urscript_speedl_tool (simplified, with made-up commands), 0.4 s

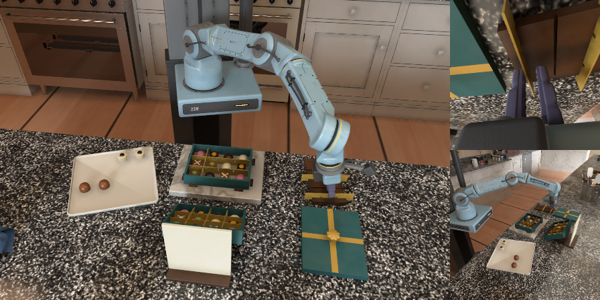R 281 722 678, 21 98 -1, 3 0 100, 13. Base. Camera 761, 0 65 76, 100 0 0

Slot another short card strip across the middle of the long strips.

speedl(in_tool([0.001, 0.000, 0.001, 0.00, 0.00, 0.00]), a=5)
rq_move(255)
set_base([0.000, 0.000, 0.000])
